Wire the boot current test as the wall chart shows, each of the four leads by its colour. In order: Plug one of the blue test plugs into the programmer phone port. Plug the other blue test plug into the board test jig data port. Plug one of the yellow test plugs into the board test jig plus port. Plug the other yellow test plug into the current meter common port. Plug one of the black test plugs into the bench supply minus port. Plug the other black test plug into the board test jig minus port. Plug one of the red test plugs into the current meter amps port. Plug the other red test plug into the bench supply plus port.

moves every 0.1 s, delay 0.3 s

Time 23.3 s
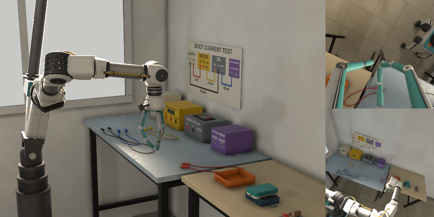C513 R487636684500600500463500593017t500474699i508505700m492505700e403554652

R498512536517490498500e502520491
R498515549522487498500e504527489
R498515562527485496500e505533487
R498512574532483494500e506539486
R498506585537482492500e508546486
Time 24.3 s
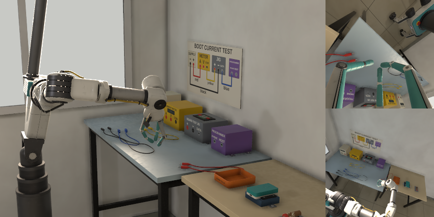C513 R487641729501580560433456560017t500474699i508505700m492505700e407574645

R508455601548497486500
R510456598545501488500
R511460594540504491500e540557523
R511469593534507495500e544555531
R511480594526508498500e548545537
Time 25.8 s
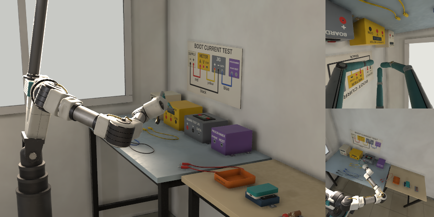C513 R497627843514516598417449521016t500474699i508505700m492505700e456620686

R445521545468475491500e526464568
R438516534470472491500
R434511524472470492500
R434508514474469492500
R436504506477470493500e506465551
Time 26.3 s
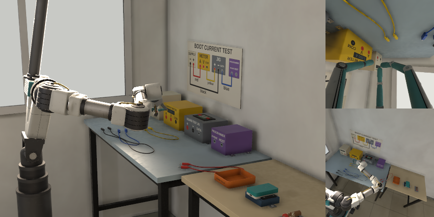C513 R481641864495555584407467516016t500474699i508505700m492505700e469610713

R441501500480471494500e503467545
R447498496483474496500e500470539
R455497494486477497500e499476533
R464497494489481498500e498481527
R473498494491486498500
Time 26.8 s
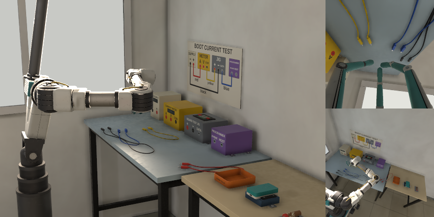C513 R456645865473578557404476486016t500474699i508505700m492505700e471596732

R483497496494491499500
R489498498
hold
hold
hold
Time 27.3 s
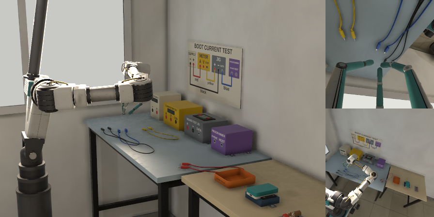C513 R445644862465584542407476471016t500474699i508505700m492505700e471590740

R499512501
R499526502500499500500
R500545503e501524501
R500555503e500528502
R500555503500500499500
R499548502
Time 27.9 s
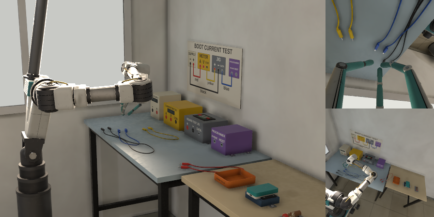C513 R445649862465584541408476470016t500474699i508505700m492505700e471594741

R499535501
R499523501
hold
R499505500
hold
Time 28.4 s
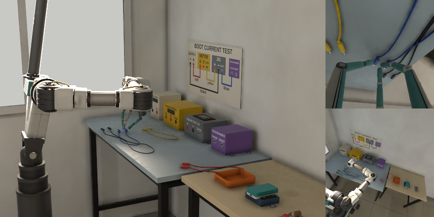C513 R445667863465584541408476470016t500474699i508505700m492505700e471603741

Rt500499501
Rt500498501
Rt500497501
Rt500502500i498498500m502498500
Rt500505500i496497500m504497500
Ri496497500m504497500
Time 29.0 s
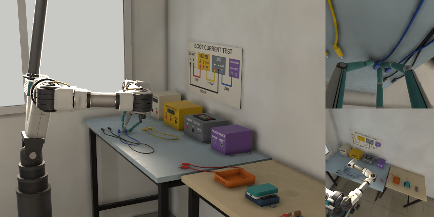C513 R445669863465584542407477470016t500474699i508505700m492505700e471603741

Rt500505500i496498500m504498500
Rt500504500
Rt500505500
Rt500513495i481490490m519490490
Rt500526489i465480479m536480479
Rt500527488i464480477m537479477
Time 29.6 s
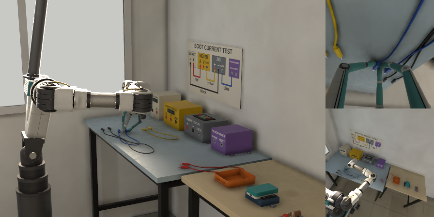C513 R445670863465584541408476470008t500481700i505502701m495502701e471603741

Rt500525490i464480478
hold
hold
R499496501
R499491501
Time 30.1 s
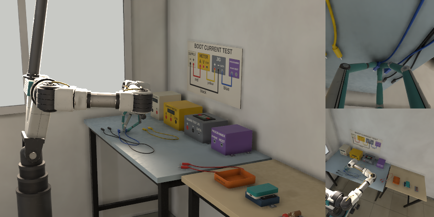C513 R445670863465584541408476470002t500485697i503501699m497502699e471604741

R499480500
R500470498e501484497
R507462491500503497500e502476488
R515460481499507494500
R527465466499512490500
R538472454498516486500
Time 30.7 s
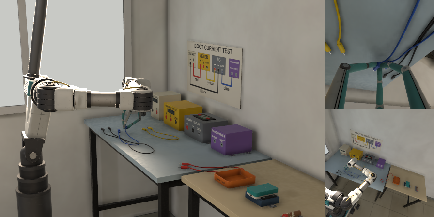C513 R446662862466584542407477471002t500485697i503501699m497502699e471599740

R546478445497519483500e496474442
R550481441496521482500t500526489i462479476m538478476e493475442
R551483439495522482500t500530487i458477472m542476472e490476445
R552484439495522482500t500533485i454474468m546474468
R552485440493522481500t500535484i452473465m548473465
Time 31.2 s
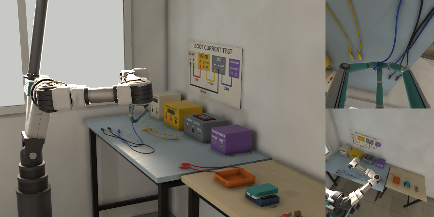C513 R462652845490589544401493491002t500485697i503501699m497502699e470588722

R551488441492523480500
R550492443489523476500i453473466
R549499445486524473500
R547504447483525469500e500493503
R546510450481525467500
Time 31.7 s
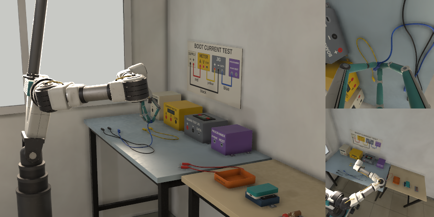C513 R484647821525591533404519520002t500486697i503502699m497502699e466583705

R547513451478525465500
R547514452476525465500
R548516452475525465500
R549516452474525466500e510516548
R550518454473524468500e509520549
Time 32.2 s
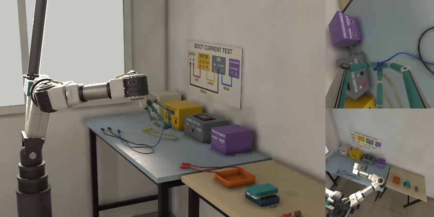C513 R506650798566575496431562537002t500486697i503502699m497502699e467582711

R550518457474522471500
R547517469478518477500
R542517480483513483500
R533513493490508490500
R523510500
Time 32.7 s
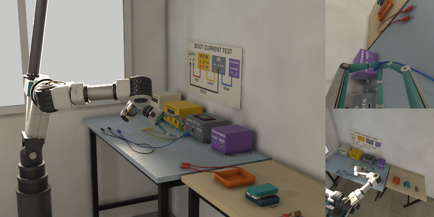C513 R527655777581536453473593525002t500486697i503502699m497502699e471589729

R513506503498501498500t500528489i460477474m540476474
Rt500523491i465480478m535479478
hold
hold
hold
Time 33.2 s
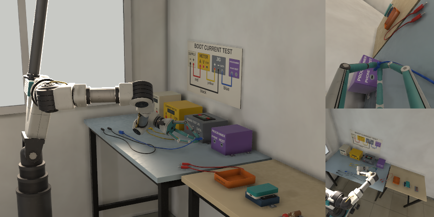C513 R537658775580524445483597518002t500485697i503502699m497502699e471595736

R506503504499499499500
R514508508
R524513513497499498500
R529514515497499498500e498514526
R527510514497499498500
R521506511t500526490i462478476m538478476
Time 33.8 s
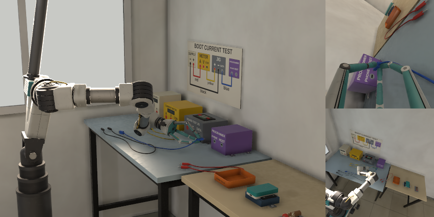C513 R538659776580523445484597517002t500485697i503502699m497502699e471596737

R512502507t500525491i464479478m537479478
Rt500524491i465480478m536479478
hold
hold
hold
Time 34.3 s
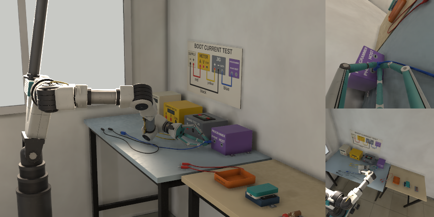C513 R548664781581520445485598514002t500485697i503502699m497502699e470600746

R502498500
R504499499
R505499499
R504500500
R503499500
R503499501
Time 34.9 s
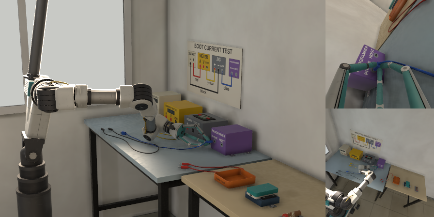C513 R550664781581520445485598514002t500485697i503502699m497502699e470600746

R503499502t500526489i462479476m538478476
R503499502t500530487i458476472m542476472
R503499503t500533485i454474468m546473468
R504499503t500535484i452473465m547472465
hold
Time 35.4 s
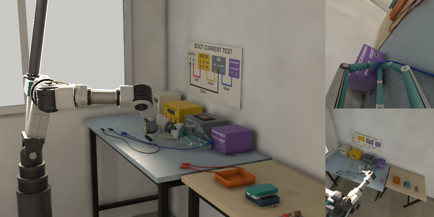C513 R551664781581520445485598514002t500485697i503502699m497502699e470600746

hold
Rm547472466
hold
hold
R503498502502499501500
R504498502
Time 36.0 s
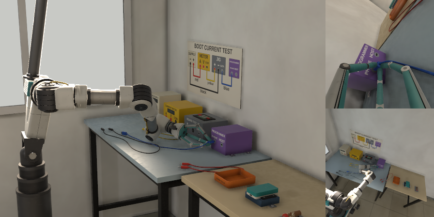C513 R551664781581520445486598514002t500486696i504502699m497502699e470601747

R506498503500499500500
R507500504496500498500t500534485
R508499505497500498500
R509499505499499500500
R508498504501499501500
hold
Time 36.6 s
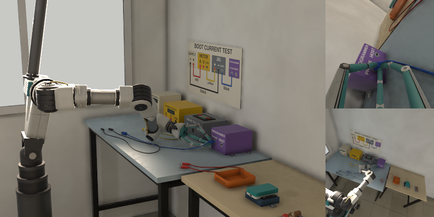C513 R552664781581519445486598514002t500486696i504502699m498502699e470601747

hold
hold
R502498501
R498498499
R497498499
hold
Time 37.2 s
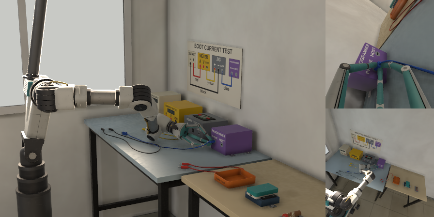C513 R553664782581520445486598514002t500486696i504502699m498503699e470601748

hold
hold
hold
Rt500489500i504502500m495502500
Rt500486500
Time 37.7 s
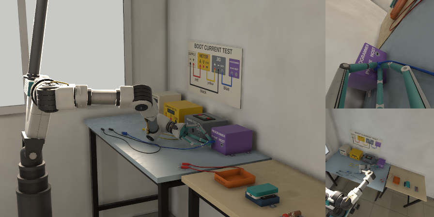C513 R552664782581520445486598514002t500486696i504502699m497502699e470601747

hold
Rt500491501
Rt500502501i502501501m497500501
Rt500505501i502501501m497499501
Rt500506500m497498501
